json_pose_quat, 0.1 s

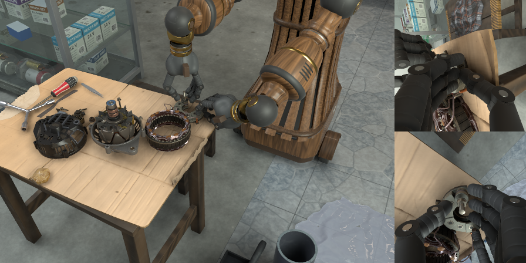R 495 -200 548, 0 0 -100, -70 72 0, 22, tips 0 -20 145, 23 19 147, 0 19 147, -23 18 147. L 513 -112 525, -30 -79 -54, 20 50 -84, 0, tips 0 7 144, 23 -4 146, 0 -7 147, -23 -9 148. Camera 1271 288 1242, -64 -37 -68, -48 88 -2
{"right": {"position": [0.495, -0.200, 0.548], "rotation": [0.001, -0.377, 0.926, 0.001], "gripper": 0.022, "thumb": [0.000, -0.020, 0.145], "index": [0.023, 0.019, 0.147], "middle": [0.000, 0.019, 0.147], "ring": [-0.023, 0.018, 0.147]}, "left": {"position": [0.513, -0.112, 0.525], "rotation": [0.083, -0.163, -0.863, 0.471], "gripper": 0.000, "thumb": [0.000, 0.007, 0.144], "index": [0.023, -0.004, 0.146], "middle": [0.000, -0.007, 0.147], "ring": [-0.023, -0.009, 0.148]}}

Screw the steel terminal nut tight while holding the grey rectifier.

{"right": {"position": [0.495, -0.200, 0.547], "rotation": [0.001, -0.375, 0.927, 0.001], "gripper": 0.014, "thumb": [0.000, -0.015, 0.145], "index": [0.023, 0.014, 0.147], "middle": [0.000, 0.014, 0.147], "ring": [-0.023, 0.013, 0.147]}, "left": {"position": [0.513, -0.111, 0.524], "rotation": [0.083, -0.162, -0.864, 0.470], "thumb": [0.000, 0.005, 0.144], "middle": [0.000, -0.003, 0.146], "ring": [-0.023, -0.004, 0.146]}}
